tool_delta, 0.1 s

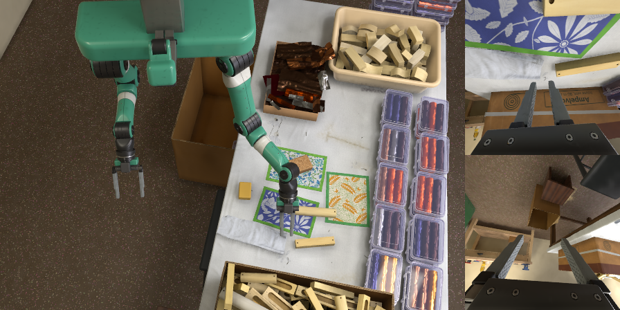R -374 1687 759, 4 71 -71, 100 0 6, 80. L 210 1781 645, 1 74 -67, 100 -3 -2, 25. Base. Camera 1845, 0 88 48, 100 0 0

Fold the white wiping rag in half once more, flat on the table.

L494497531503515500500
